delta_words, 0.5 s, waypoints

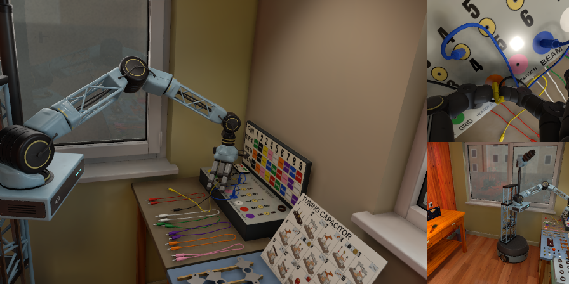R 111 767 1537, -1 99 -10, -38 -10 -92, 6, tips 0 -19 158, 30 109 169, 0 11 161, -30 109 170. Base. Camera 1631, 3 35 94, 100 -8 0

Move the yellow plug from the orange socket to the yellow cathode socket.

R left 1 up 18 tipaway 1 tipright 3 close 6t500514493i500489507m500477485r500499501 B500500500
